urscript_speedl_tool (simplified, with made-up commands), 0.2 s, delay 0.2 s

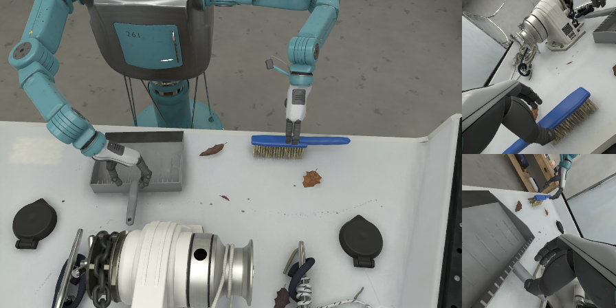R -253 900 540, 1 97 -26, 100 0 3, 42, tips 15 19 124, 21 75 125, 4 77 125. L 173 894 708, 0 100 0, 5 0 100, 56, tips 15 -12 125, 21 -84 126, 4 -82 125. Camera 1795, 1 82 57, 100 -1 0

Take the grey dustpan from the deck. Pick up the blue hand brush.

right: speedl(in_tool([0.001, -0.001, 0.002, 0.00, 0.00, 0.00]), a=5)
right: rq_move(130)
right: set_thumb([0.000, 0.000, 0.000])
right: set_index([0.000, 0.000, 0.000])
right: set_middle([0.000, 0.000, 0.000])
left: speedl(in_tool([0.000, 0.000, 0.000, 0.00, 0.00, 0.00]), a=5)
left: rq_move(103)
left: set_thumb([0.000, 0.000, 0.000])
left: set_index([0.000, 0.000, 0.000])
left: set_middle([0.000, 0.000, 0.000])
